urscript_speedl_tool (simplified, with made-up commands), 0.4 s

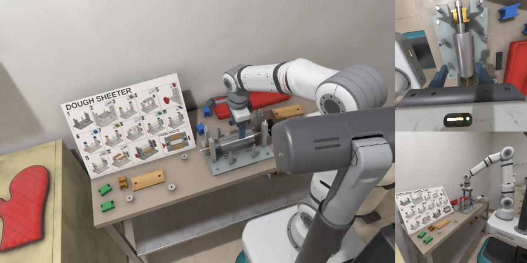R 59 798 697, 0 100 1, -25 -1 97, 62. Base. Camera 1697, -8 75 65, 99 10 0

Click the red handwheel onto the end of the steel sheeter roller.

speedl(in_tool([-0.086, -0.001, -0.083, 0.02, -0.17, 0.65]), a=5)
rq_move(111)
set_base([0.000, 0.000, 0.000])
